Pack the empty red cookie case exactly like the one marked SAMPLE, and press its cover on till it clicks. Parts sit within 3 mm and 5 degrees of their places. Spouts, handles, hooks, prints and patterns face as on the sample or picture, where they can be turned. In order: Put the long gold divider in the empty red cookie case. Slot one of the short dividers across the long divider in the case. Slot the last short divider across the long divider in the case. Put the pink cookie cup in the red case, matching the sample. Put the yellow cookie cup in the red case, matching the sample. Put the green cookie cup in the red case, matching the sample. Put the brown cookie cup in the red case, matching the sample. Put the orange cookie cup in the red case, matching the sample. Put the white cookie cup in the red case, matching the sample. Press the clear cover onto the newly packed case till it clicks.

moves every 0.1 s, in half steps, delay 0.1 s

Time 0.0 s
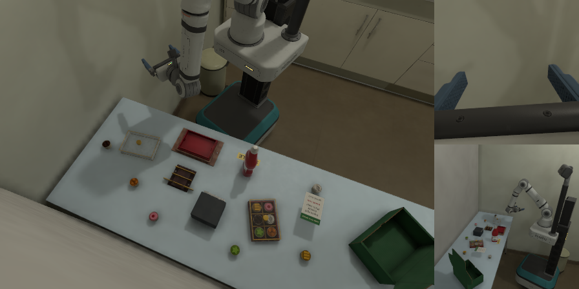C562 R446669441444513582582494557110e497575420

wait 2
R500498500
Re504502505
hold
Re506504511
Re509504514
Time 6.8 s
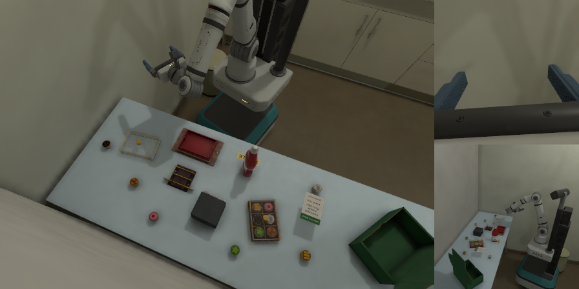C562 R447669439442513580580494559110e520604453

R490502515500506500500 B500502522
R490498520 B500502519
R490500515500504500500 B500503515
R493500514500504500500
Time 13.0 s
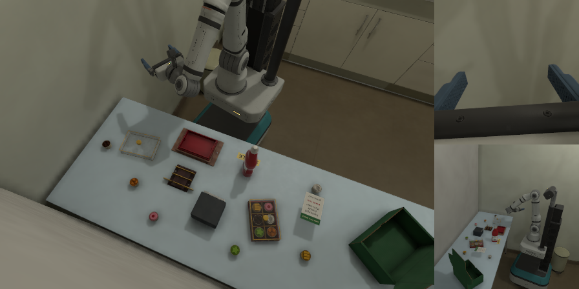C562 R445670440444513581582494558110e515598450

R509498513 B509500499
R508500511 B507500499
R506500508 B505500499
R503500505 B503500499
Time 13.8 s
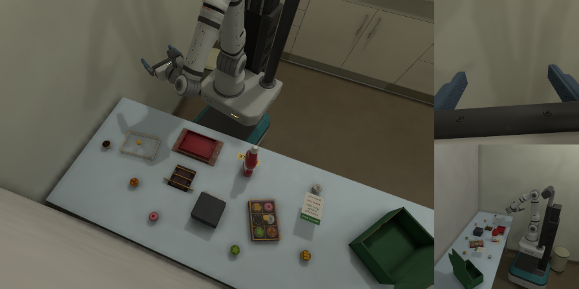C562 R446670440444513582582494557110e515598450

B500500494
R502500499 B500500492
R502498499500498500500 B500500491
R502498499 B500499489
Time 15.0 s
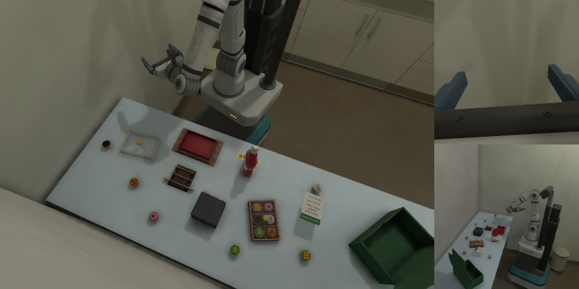C562 R445670442445513582582493556110e515598450

R504500486500496500500 B500499477
R504500486500494500500 B500499475
R506500485500494500500 B499498474
R505500485500494500500 B500498473
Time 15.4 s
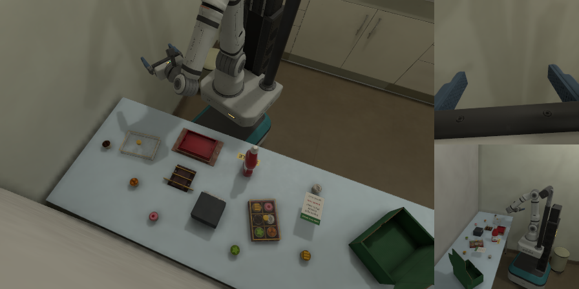C562 R445669442445513583583494556110e514598451

R507500483500494500500 B500498471
R507500483500494500500 B500498471
R508500482500494500500 B500498470
R508500479500494500500 B500498469
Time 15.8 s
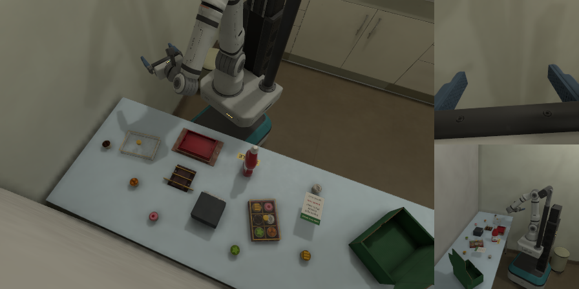C562 R445669443446513583583494555110e514598451

R506500477500494500500 B500498468
R508500477500492500500 B500498467
R508500477500492500500 B500498466
R509500478500492500500 B500497465
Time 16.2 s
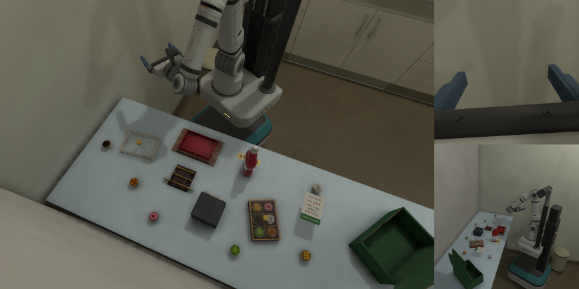C562 R445669443446513583583494555110e513598451

R507500477500492500500 B500497465
R508500475500492500500 B500497464
R509500474500492500500 B500497463
R509500474500490500500 B500497462
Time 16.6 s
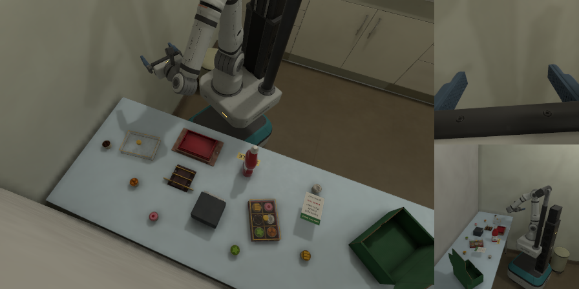C562 R445669444447513584584494554110e512598452

R510500475500490500500 B500497462
R509500475500490500500 B501497462
R510500473500492500500 B501496461
R510500473500492500500 B500496460
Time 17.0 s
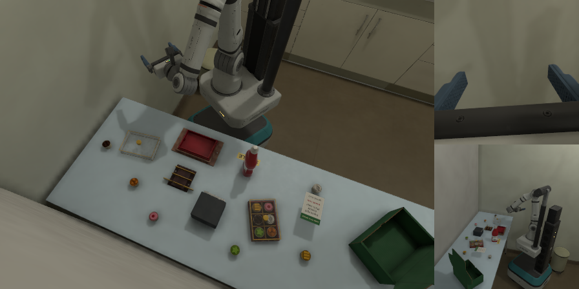C562 R445669444447513584584494554110e512598452

R510500471500490500500 B500496460
R512500472498490499500 B501496459
R510500473498490499500 B501496459
R510500471500490500500 B501496459
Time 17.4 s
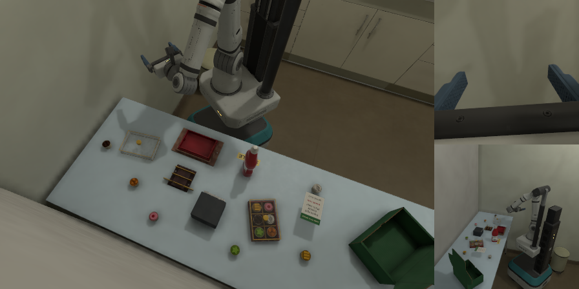C562 R445669445447513584584494554110e511598453

R511500469500490500500 B500496459
R508502470500490500500 B501496459
R511500470500490500500 B501496460
R511500470500490500500 B500496459
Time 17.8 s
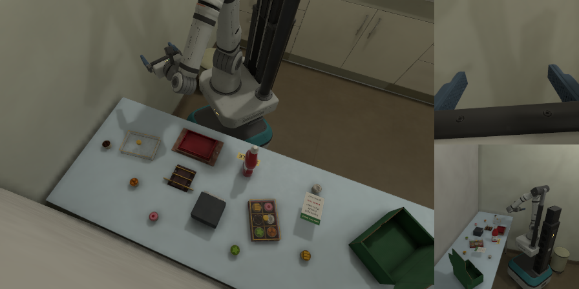C562 R444669445448513584584494554110e510598453

R512500470500490500500 B500496460
R512500470500490500500 B500495459
R508500471500490500500 B500495460
R512500470500490500500 B499495460
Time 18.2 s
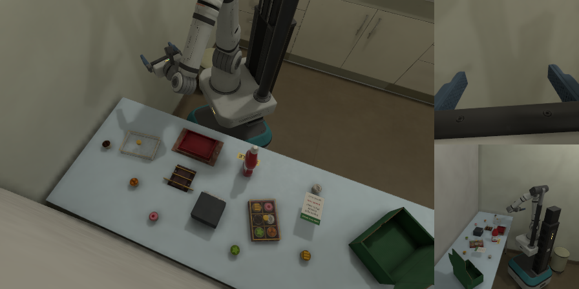C562 R444670445448513584584494553110e510598454

R511500472500490500500 B500495460
R509500471500490500500 B499495459
R510500472500490500500 B499495460
R511500472500490500500 B498495460
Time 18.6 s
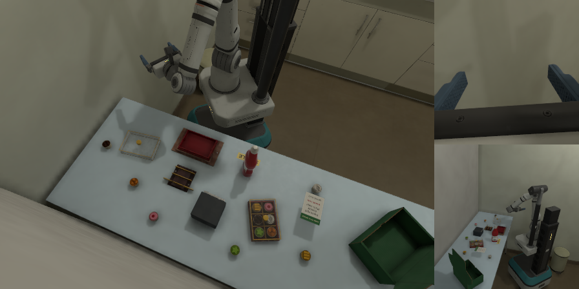C562 R444669444447513584584494554110e509598454

R510500474500490500500 B499494460
R510500474500492500500 B499494461
R509500473500492500500 B499494462
R511500472500490500500 B498494464
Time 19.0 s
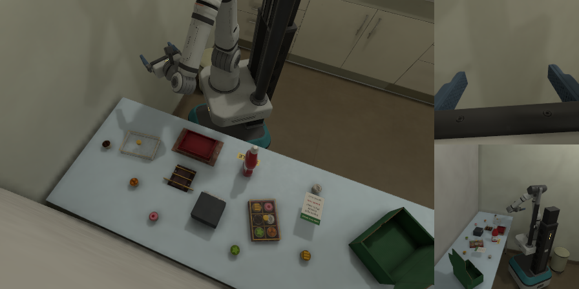C562 R444670445448513584584494553110e508598454

R511500472500490500500 B498494464
R510500473500490500500 B498494464
R507500475500492500500 B498494465
R509500475500492500500 B498494466
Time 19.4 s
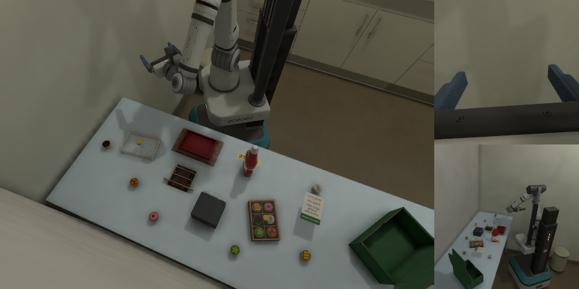C562 R444670444447513584584494554110e508598455

R510500475500492500500 B498494467
R510500477500492500500 B498494468
R509500477500492500500 B497494470
R507500477500492500500 B497494470
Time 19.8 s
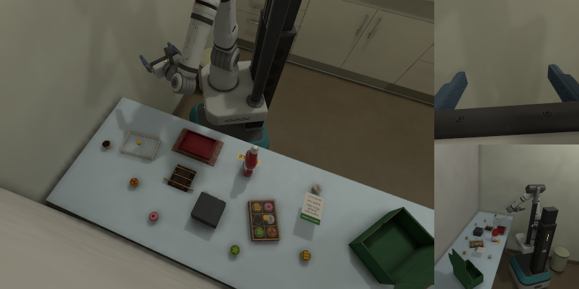C562 R444669444447513584584494554110e507598455

R506500479500492500500 B497494471
R506500480500494500500 B497494472
R508500481500494500500 B497494474
R507500480500494500500 B497493475
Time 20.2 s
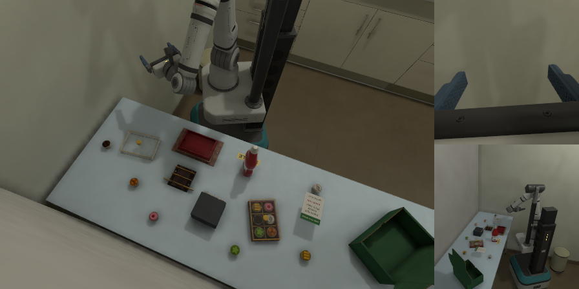C562 R444669444447513584584494554110e507599455

R507500480500494500500 B497493476
R507500482500494500500 B497493477
R507500486500494500500 B497493477
R504500486500494500500 B497493479
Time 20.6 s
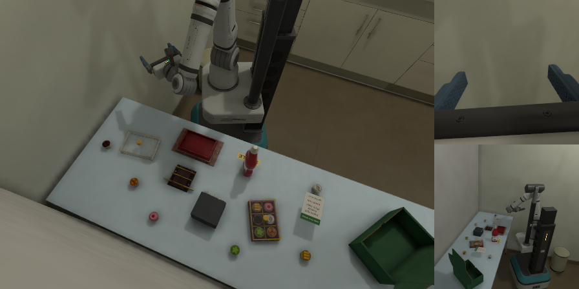C562 R444669443446513583583494555110e507599455

R504500486500496500500 B497493480
R504500486500496500500 B497493481
R504500488500496500500 B496493483
R506500490500496500500 B497493484
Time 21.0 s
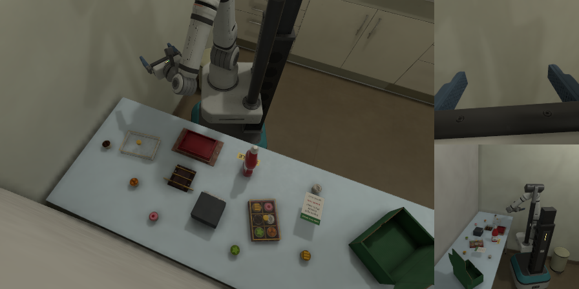C562 R444669443446513583583494555110e507599455

R506500490500496500500 B497493485
R502500492 B497493488
R504500492500498500500 B497493489
R504500492500498500500
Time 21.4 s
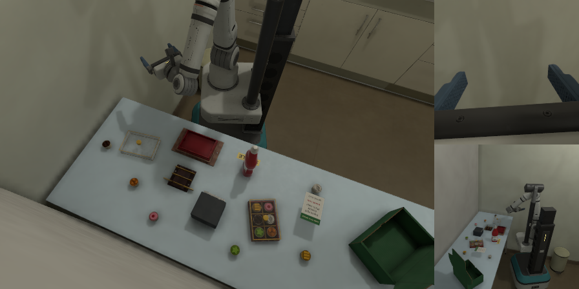C562 R445669443446513583583494555110e507599455

R502500494500498500500 B498493492
R502500492500496500500
R500500490 B497493496
R498500490500498500500 B495493497
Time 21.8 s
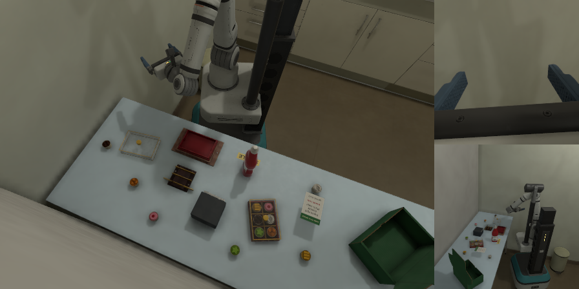C562 R445670442444513582582494557110e507599455

R494500496500498500500 B493493497
R488498500 B492493497
R486498500 B490493497
R482500499 B489493496
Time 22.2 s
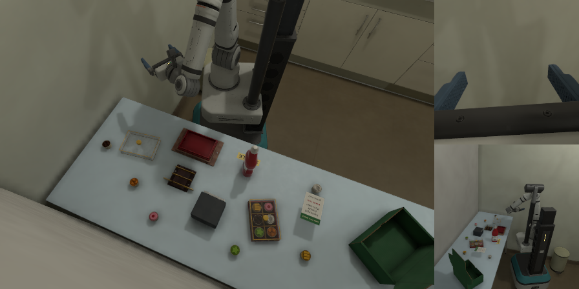C562 R445669441444513582582494557110e509599454

R480500501 B487493496
R474500501 B486493496
R474500501 B485493496
R472500501 B484493496
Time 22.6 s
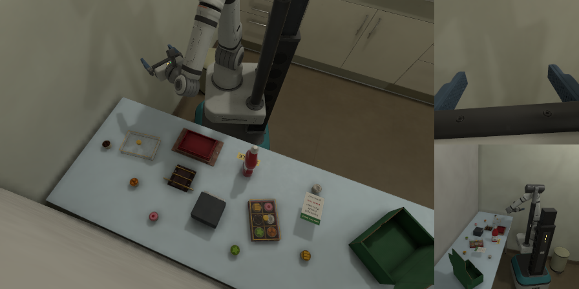C562 R445669441444513582582494557110e512599453

R470500501 B482493496
R470498501 B482494494
R468498503 B482494493
R464500503500500500500 B481494492
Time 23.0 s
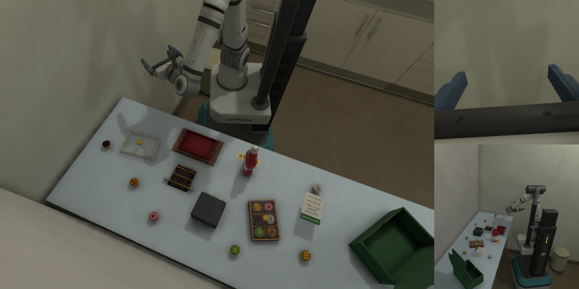C562 R445669440443513581581494558110e516600451

R466500503 B480494492
R468498503 B481494491
R466500503500500500500 B481495491
R466500501 B481495491
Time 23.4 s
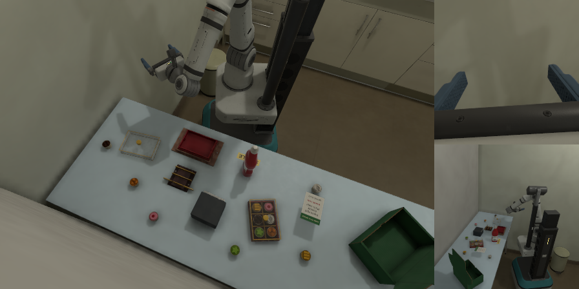C562 R445669441443513581582494558110e520601450

R470500501 B482495491
R470500501 B483495491
R470500501 B484495491
R474498501500500500500 B485495491
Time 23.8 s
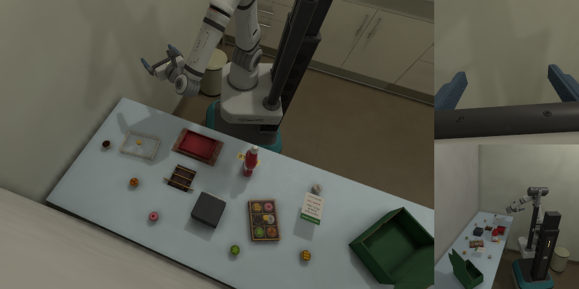C562 R445670441444513582582493557110e524602448

R476500501 B486495491
R478500501 B487495491
R480500501 B488495491
R484500500 B490495491
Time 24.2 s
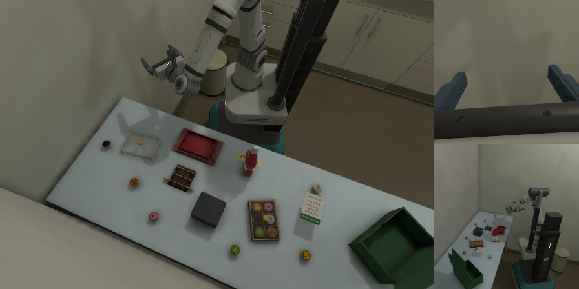C562 R445670441444513582582493557110e526602447

R488500500 B492495491
R490500500 B493495491
R494498500
R498498500 B497495491
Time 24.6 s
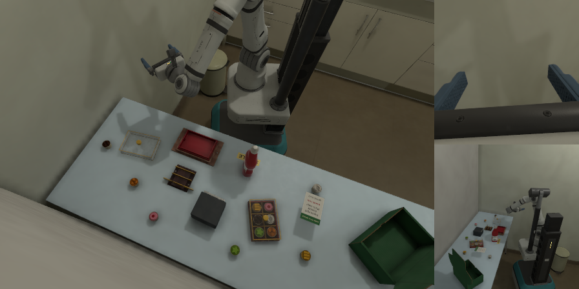C562 R445670441444513582582493557110e527603446

R498500500
R502500496 B498496496
R502500496 B498495498
B498495500
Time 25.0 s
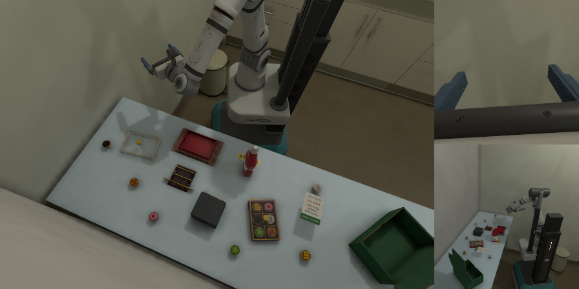C562 R445669442444513582582493557110e527603446

B499495502
B499495505
R500500502 B499495508
B498495511
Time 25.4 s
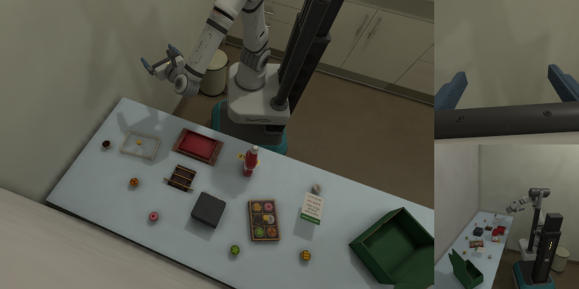C562 R445670441444513582582493557110e527603446

R498500502 B498495515
R500498504 B499496517
R496500508500502500500 B499496519
R496500512500504500500 B499496520
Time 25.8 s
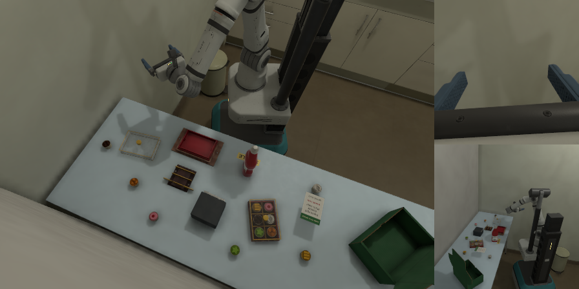C562 R446669440443513581581493558110e528603446

R498500514500504500500 B499496521
R494500516500504500500 B499496523
R496500518500504500500 B499496525
R494500520500504500500 B499496525
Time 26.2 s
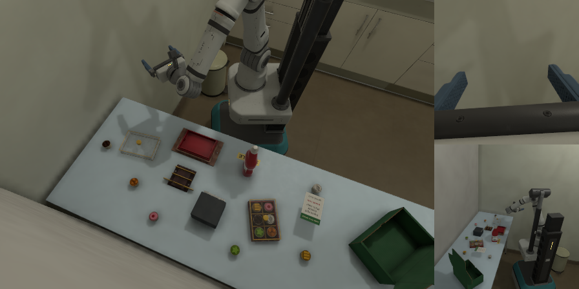C562 R446669439442513581581494559110e528603445

R493500524500506500500 B499496527
R493500524500506500500 B499497528
R493500524500506500500 B499497529
R494500526500506500500 B499497531
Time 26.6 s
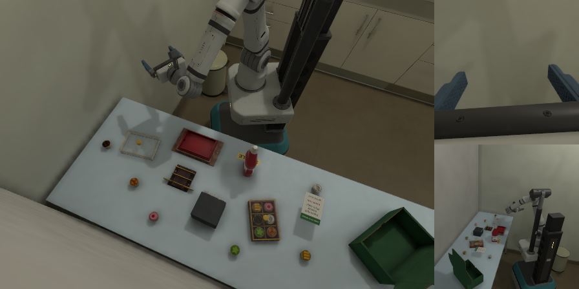C562 R446670438442513580580493559110e528603445

R494500528500508500500 B499497531
R491500529500508500500 B499497533
R491500531500508500500 B499497534
R492500531500508500500 B500498535
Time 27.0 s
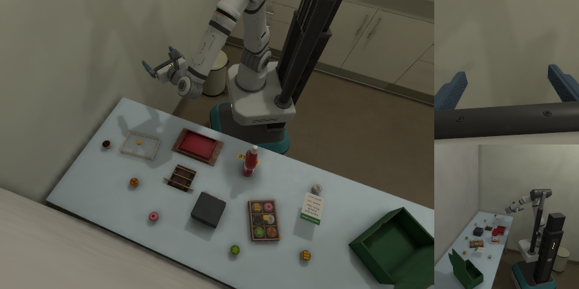C562 R447669438442513580580494560110e529603444

R490500531500508500500 B500498536
R491500533500508500500 B500498537
R492500535500508500500 B499498537
R489500537500508500500 B499499536
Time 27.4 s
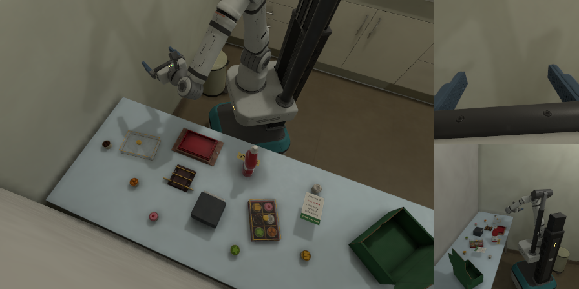C562 R447669437441513580580494560110e529602444

R488500538500510500500 B499499537
R489500539500510500500 B500499537
R489500538500510500500 B500499538
R490500539500510500500 B500500540
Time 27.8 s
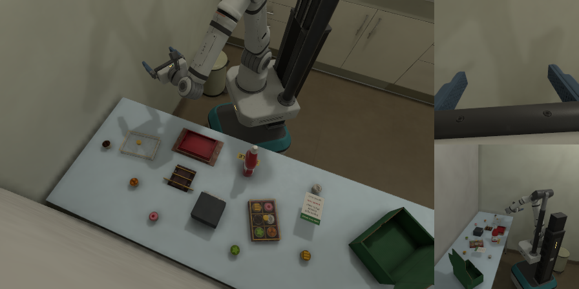C562 R447670437441513580580493560110e530602444

R489500539500510500500 B500500540
R489500538500510500500 B500500540
R487500540500510500500 B501501540
R489500539500510500500 B501501541
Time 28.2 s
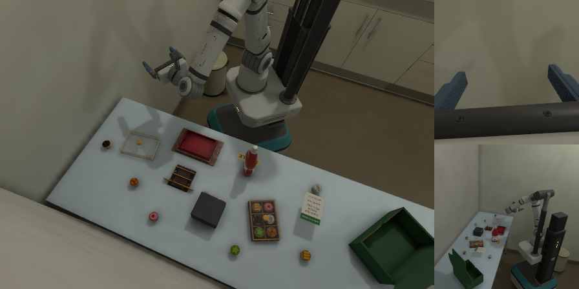C562 R447669437441513580580494560110e530602443

R488500538500510500500 B501501541
R489498541500510500500 B500502541
R487500542500510500500 B500502540
R489500545500510500500 B500502539
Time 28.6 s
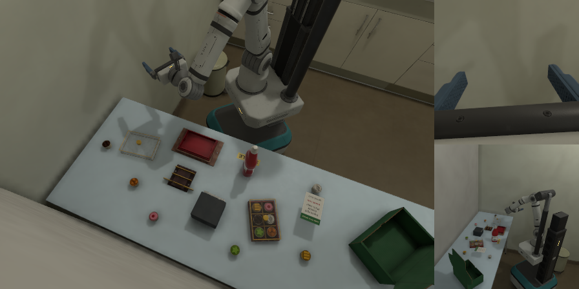C562 R447669436441514579579493560110e530602443

R488500545500510500500 B501503539
R489500541502510501500 B501503539
R489500539502510501500 B500503540
R490500540500510500500 B500503539
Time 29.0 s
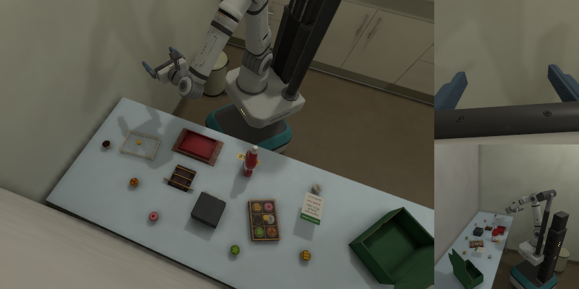C562 R447669437441513579579493561110e531602442

R490500543500510500500 B500504538
R488500541500512500500 B500504537
R489500542500512500500 B500504536
R489500540500510500500 B500505536
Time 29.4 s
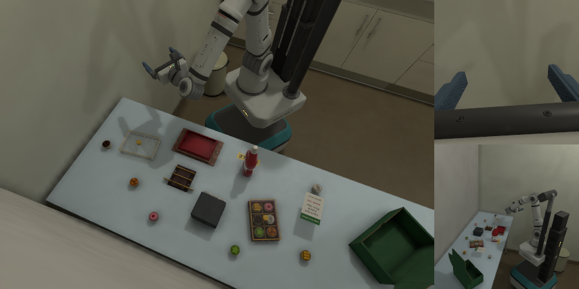C562 R447669437441513580580493560110e531602442

R489500538500510500500 B500505535
R490498539500510500500 B500506534
R491500538500510500500 B500506533
R489500539500510500500 B499506532
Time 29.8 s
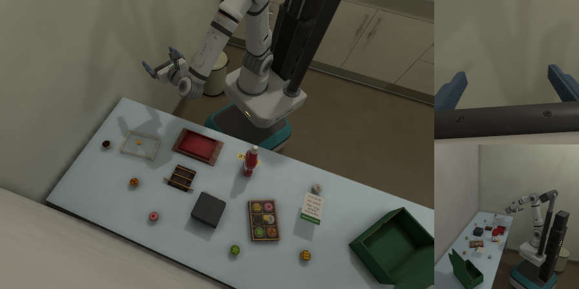C562 R447669437441513580580493560110e531602441

R490500537500508500500 B499507531
R490500535500508500500 B499507531
R491500534500508500500 B499507530
R490500534500508500500 B498508528
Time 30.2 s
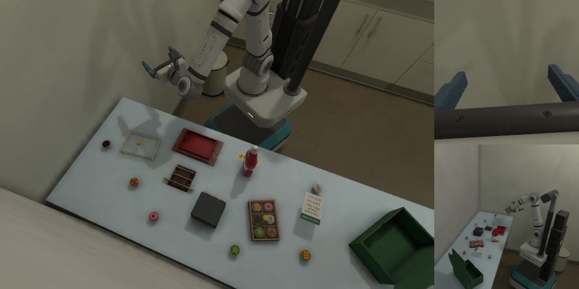C562 R446669437441513580580493560110e531602441

R493500533500508500500 B498508527
R492500530500508500500 B498508527
R493500529500508500500 B498509526
R494500527500508500500 B498509524
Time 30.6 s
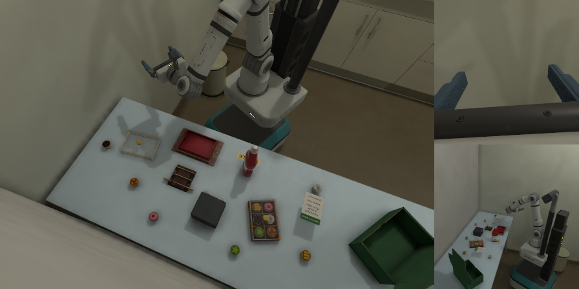C562 R446669438442513580580493559110e531602441

R494500527500506500500 B498509523
R495500526500506500500 B498509522
R493500524500506500500 B497510520
R494500525500506500500 B497510518
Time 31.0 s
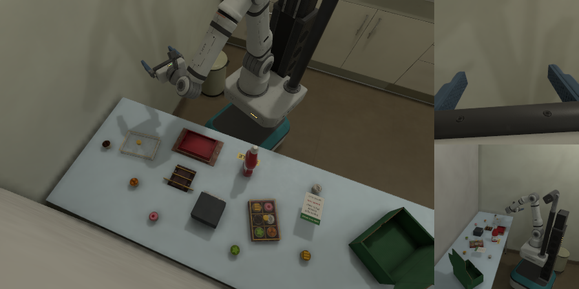C562 R446669438442513581581493559110e531602441

R494500523500506500500 B497510518
R495500518500506500500 B497510516
R497500517 B498511515
R496500517500504500500 B498511513
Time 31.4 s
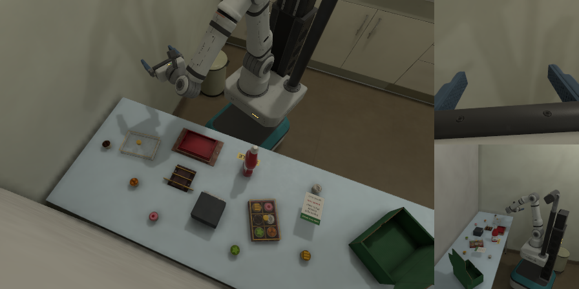C562 R446669439443513581581493558110e531602441

R496500517500504500500 B497511511
R495500515500504500500 B496511509
R498500513 B496512509
R499498508500502500500
